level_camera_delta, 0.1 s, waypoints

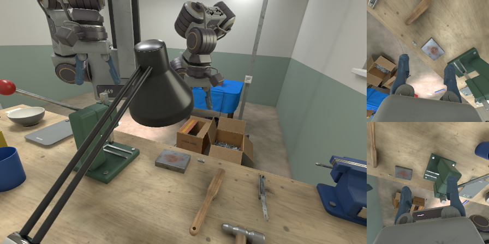R -208 106 434, 0 100 0, -98 0 -21, 72. L 47 184 492, 0 100 0, -98 0 -21, 72. Base. Camera 1356, 2 44 90, 100 -5 0

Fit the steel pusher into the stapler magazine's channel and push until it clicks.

R500500500500500500500 L500500500500500500500 B509518478
